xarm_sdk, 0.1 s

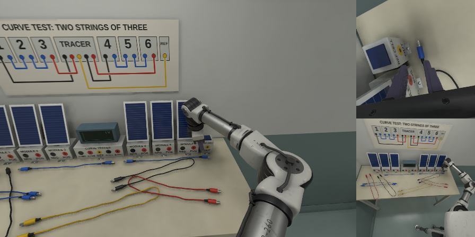R 850 -111 84, 15 -26 -96, -99 3 -16, 29. Base. Head 0 30. Camera 261 0 569, 87 0 -50, 0 -100 0
arm.set_servo_cartesian([849.6, -111.3, 83.6, -170.6, -14.5, -93.9])
arm.set_gripper_position(226)
base.move(0.0, 0.0, 0.0)
head.move(0.0, 29.9)

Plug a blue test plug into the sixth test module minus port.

arm.set_servo_cartesian([849.6, -110.3, 76.6, -170.6, -14.5, -93.4])
head.move(0.1, 30.0)
